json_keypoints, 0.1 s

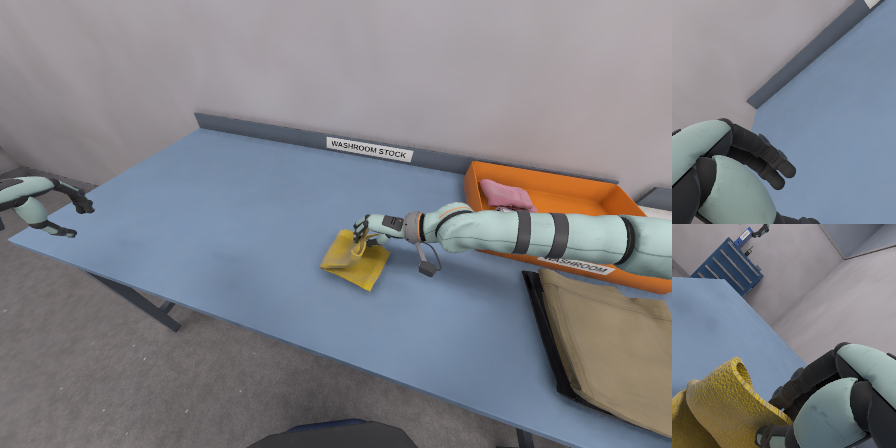R 513 -106 892, 23 40 -89, 45 76 46, 6, tips 12 28 105, 18 47 105, 3 46 106. L 500 402 1013, 18 0 -98, -98 1 -18, 36, tips 13 -15 105, 17 -63 105, 3 -63 105. Base. Head -6 34. Camera 190 -8 1295, 68 -8 -73, -10 -100 2
{"right": {"points": [484.8, -153.5, 998.4, 506.7, -115.8, 885.9, 518.5, -96.0, 897.8], "thumb": [12.5, 27.9, 104.7], "index": [17.9, 46.9, 105.4], "middle": [3.4, 46.2, 105.9]}, "left": {"points": [478.9, 402.4, 1131.0, 472.7, 402.4, 1007.9, 527.3, 401.9, 1017.7], "thumb": [12.6, -15.3, 104.6], "index": [17.4, -63.4, 105.3], "middle": [3.4, -63.4, 105.4]}, "base": [0.0, 0.0, 0.000], "head": [-0.098, 0.601]}

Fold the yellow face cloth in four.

{"right": {"points": [482.2, -156.7, 995.5, 505.6, -117.0, 884.1, 515.7, -100.1, 894.5], "thumb": [12.7, 30.5, 104.0], "index": [17.8, 44.2, 104.6], "middle": [3.5, 45.0, 105.4]}, "left": {"points": [478.8, 402.4, 1131.0, 472.4, 402.4, 1007.9, 527.5, 401.8, 1017.8], "thumb": [12.7, -15.0, 105.1], "index": [17.3, -63.7, 105.4], "middle": [3.4, -63.3, 105.5]}, "base": [0.0, 0.1, 0.000]}
